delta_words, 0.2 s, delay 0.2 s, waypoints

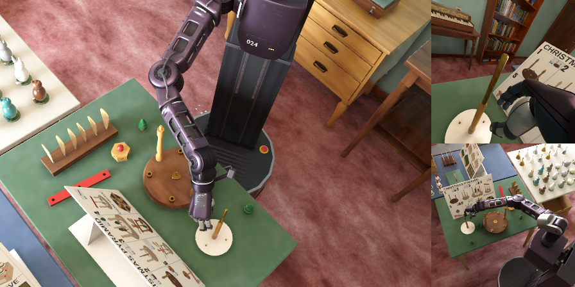R 139 1129 401, 28 96 -6, -21 0 -98, 29, tips 12 18 105, 20 60 106, 6 61 105, -8 34 55, -18 33 50. Base. Camera 1284, 12 86 50, 99 -14 0

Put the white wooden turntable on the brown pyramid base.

R right 33 down 10 near 7 tipaway 0 open 1t500500500i500500500m500500500r500500499l500500500 B500500500
